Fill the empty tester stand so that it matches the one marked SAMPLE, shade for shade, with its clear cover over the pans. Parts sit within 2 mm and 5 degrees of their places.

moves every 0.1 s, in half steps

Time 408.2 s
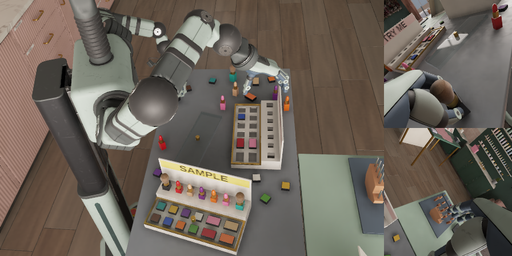C547 R528670439499600500598501518081t513490603i518589604m503590605r489590602e468621378 L453771555480595477424500565019t513476604i520444605m505443605r492466552e388695586

L505464495500480500500r500500498
L513454494500474500500r500500498
L523448491502468500500
L534450488502466500500r500500498
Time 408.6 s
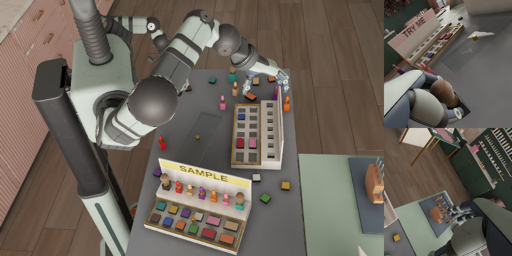C547 R527670438499600500598501518081t513490603i518589604m503590605r489590602e468621378 L457762554485595474412499547019t513476604i519444605m506444605r492466550e381697582

L544456486500466498500
L550462484498466498500
L551468482500464500500r500499498e516512504
L553472483500464500500
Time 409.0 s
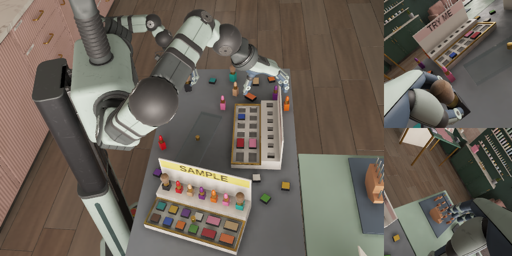C547 R528670438499600500598501518081t513490603i518589604m503590605r489590602e468621378 L469754551493595471402500522019t513476604i519444605m506444605r492466548e383699582

L553474483500464498500
L553478481500464500500
L557480479500466500500r500499499
L559482478500466498500e570458535
